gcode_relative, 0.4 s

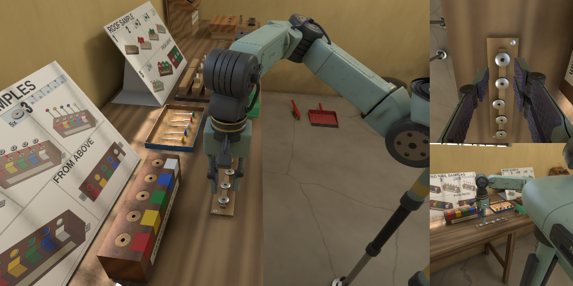R 581 248 68, 0 0 -100, 95 32 0, 33. Base. Camera 438 604 479, 34 -71 -62, -90 -44 1

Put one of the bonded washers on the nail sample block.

G91 G1 X-0.6 Y7.4 Z-24.8
